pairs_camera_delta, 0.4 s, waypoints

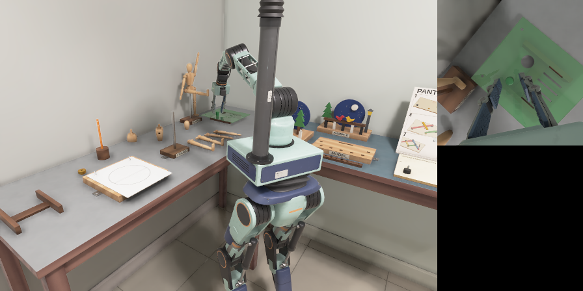R -4 -225 1757, -11 76 64, 94 -13 32, 45. Base. Camera 1438, 1 -92 -40

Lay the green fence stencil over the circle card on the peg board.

position x=-1 y=+9 z=+7 rotation rx=+0.2 ry=+0.1 rz=-0.1
